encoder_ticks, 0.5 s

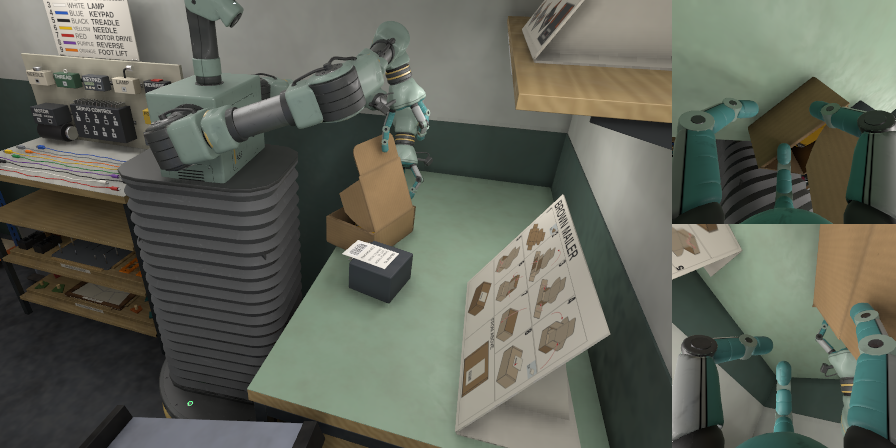R joints 109 1 -83 81 -135 120 99, 541 74 296, 36 0 -93, -46 87 -18, 70, tips 0 -22 133, 74 43 145, -19 11 133. L joints 85 53 -92 100 -95 76 -9, 500 195 78, 1 -47 -88, 87 -44 24, 65, tips 0 40 142, 35 -20 142, -35 -20 143. Torso joints 316. Base. Camera 571 -1003 645, -19 85 -49, 98 22 1
3284,2059,1109,2964,517,3408,3170,70,0,-22,133,74,43,145,-19,11,133,3014,2646,1003,3184,965,2911,1946,65,0,40,142,35,-20,142,-35,-20,143,316,0,0,2048

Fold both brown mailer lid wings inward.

3290,2060,1110,2959,522,3411,3164,68,0,-23,132,71,41,146,-19,11,133,3036,2637,996,3166,994,2969,1819,64,0,41,142,35,-20,142,-35,-20,143,316,0,0,2048
